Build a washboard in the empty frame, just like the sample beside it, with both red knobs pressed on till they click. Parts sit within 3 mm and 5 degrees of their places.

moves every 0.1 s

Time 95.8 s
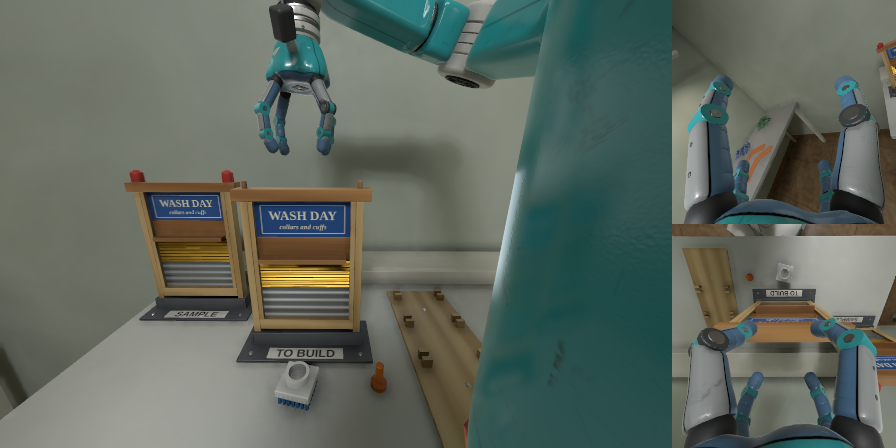C517 R486493337499600499429500570078t500454623i546500623m500545623r455500623e555457353 L383447200446507584583492555126t500573623i573500623m500427623r427500623e410502113 E446516

R502447502507488505500i501500500e499481495
R502451506509487507500e503481494
R502460515510487507500e508483493
R501473524512487507500e512489494
R499491530513486506500
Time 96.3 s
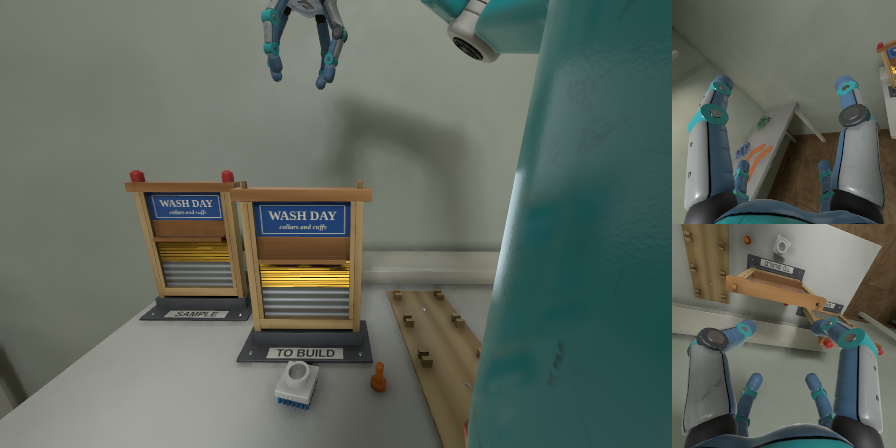C517 R486470344486598515415481549080t500453623i547500623m500547623r454500623e557449350 L383447200446507584583492555126t500573623i573500623m500427623r427500623e410502113 E446516

R497508532513486504500
R496521529512486502500
R495529525511485501500
R495534522510484499500
R495538520508484497500
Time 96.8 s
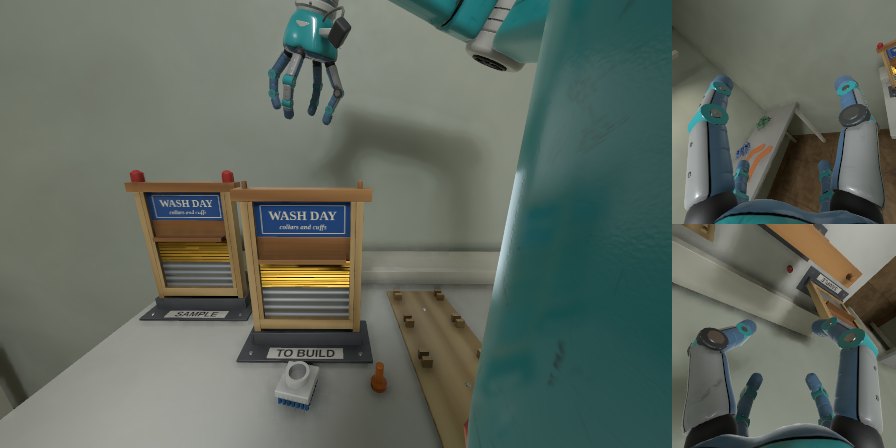C517 R483482360477593530406471518080t500453623i547500623m500547623r454500623e565454350 L383447200446507584583492555126t500573623i573500623m500427623r427500623e410502113 E446516

R494540517507484495500
R494540514506483495500
R493541511506483495500
R494541509505483495500
R493543507504483494500
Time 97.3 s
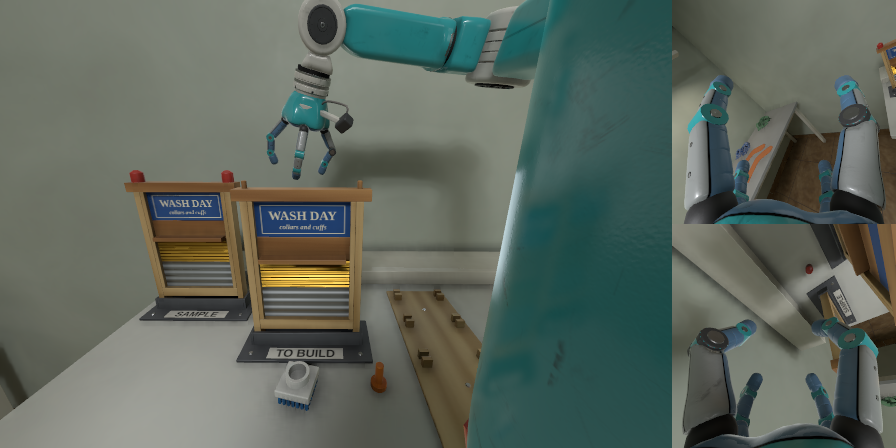C517 R480505368476591533403480484080t500453623i547500623m500547623r454500623e565461352 L383447200446507584583492555126t500573623i573500623m500427623r427500623e410502113 E446516

R492543506503483493500
R492541504499484492500
R493540501496485491500
R493538499494486490500
R492537498493486489500
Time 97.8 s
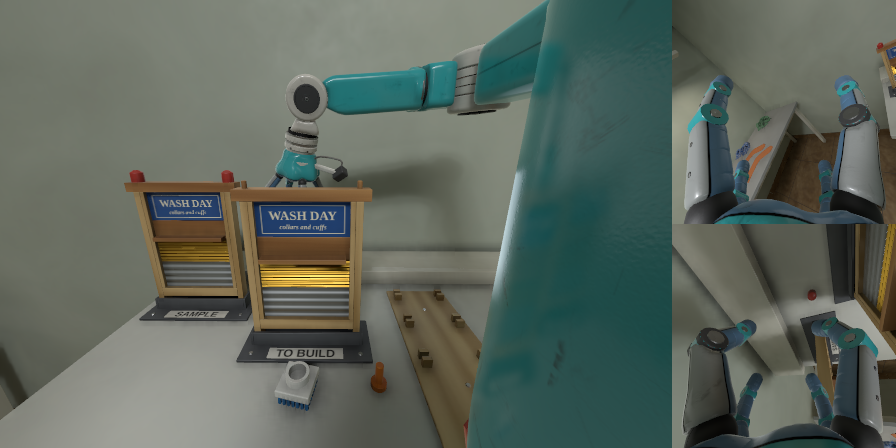C517 R476529369482596522411494456080t500453623i547500623m500547623r454500623e557471355 L383447200446507584583492555126t500573623i573500623m500427623r427500623e410502113 E446516

R491537497492487490500
R491538495491488490500
R491540492491488491500e473520501
R491541491492488492500e474521499
R492534491494490494500e478519498
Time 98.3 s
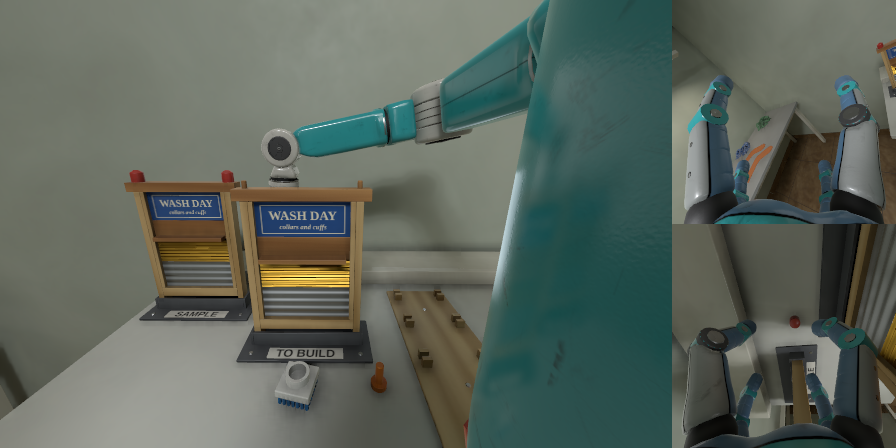C517 R471552365497600503424500436080t500453623i547500623m500547623r454500623e543482356 L383447200446507584583492555126t500573623i573500623m500427623r427500623e410502113 E446516

R494525492497494497500
R497516493499496499500
R498510495
R499504498500499500500
hold
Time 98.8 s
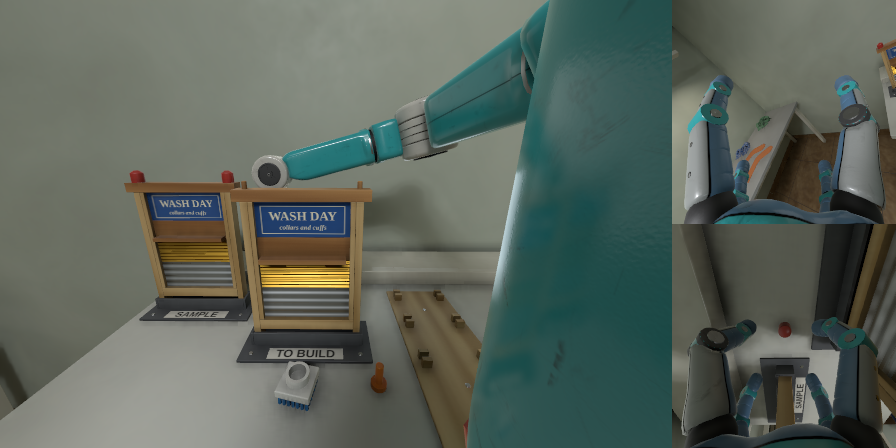C517 R469561362501600500429500430080t500453623i547500623m500547623r454500623e538488356 L383447200446507584583492555126t500573623i573500623m500427623r427500623e410502113 E446516

hold
hold
hold
R500511499t500508500i492500500m500492500r508500500
R499524498500500501500t500512500i488500500m500488500r512500500
R500531498t500512500i488500500m500488500r512500500
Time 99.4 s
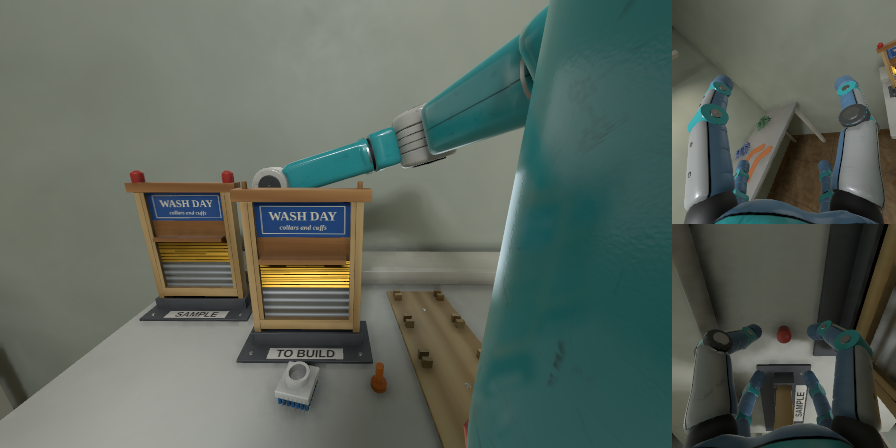C517 R468568362500600500429500430063t500462624i539500623m500539623r462500623e537491355 L383447200446507584583492555126t500573623i573500623m500427623r427500623e410502113 E446516

R500531499t500513500i488500500m500488500r512500500
R500525499t500513500i488500500m500488500r513500500
R500516500t500513500i488500500m500488500r513500500
R501507500t500513500i488500500m500488500r513500500
Rt500506500i488500500m500488500
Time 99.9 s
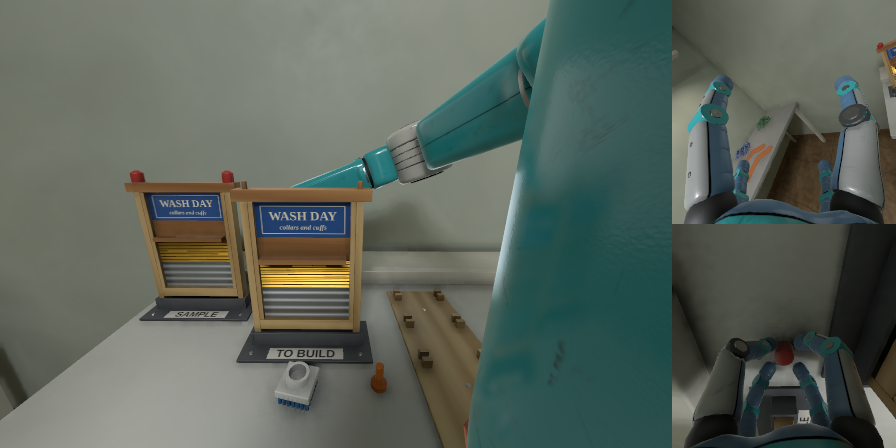C517 R468578362500600500429500430027t500482624i522500624m500522624r479500624e535497353 L383447200446507584583492555126t500573623i573500623m500427623r427500623e410502113 E446516

R500499499t500505500i494500500m500494500r506500500
Rt500502499i498500499m500498499r502500499
Rt500508497i492500496m500492496r510500496
R501497500t500513494i484500492m500484492r517500492
R501490500t500520488i474500484m500473483r527500483
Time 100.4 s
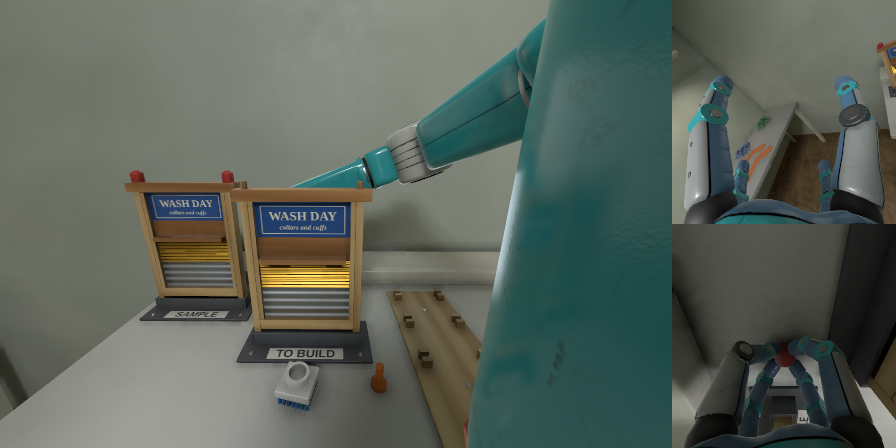C517 R468578362500600500429500430017t500486623i515500622m500516622r485500622e535497353 L383447200446507584583492555126t500573623i573500623m500427623r427500623e410502113 E446516

R500481500t500527481i465500472m500464471r535500471
R500469499t500526481i466500473m500465472r534500472
R501459499t500524483i468500475m500466473r532500474
R501452500t500523484i469500476m500467475r531500476e506472505
R501448499
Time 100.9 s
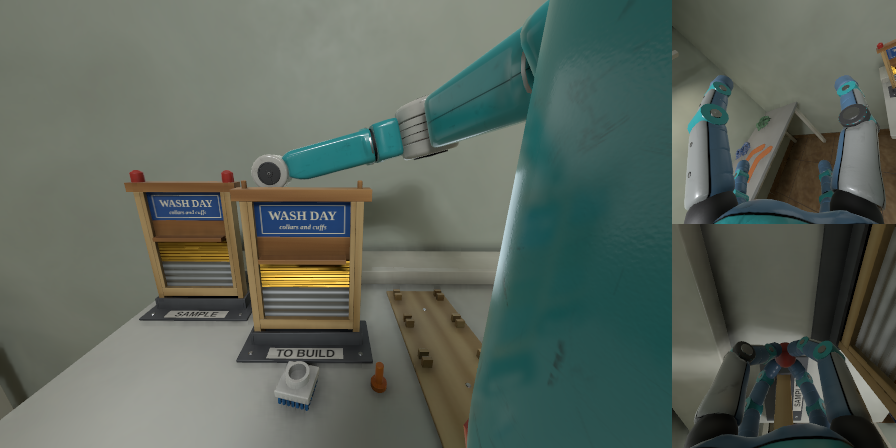C517 R468557362499600500429500430015t500488622i514500622m500516622r487500622e538487356 L383447200446507584583492555126t500573623i573500623m500427623r427500623e410502113 E446516

R500446498t500522485i469500477m500467476r530500477
R500446498i470500477m500468476
R500446497
R500446496
R500446495
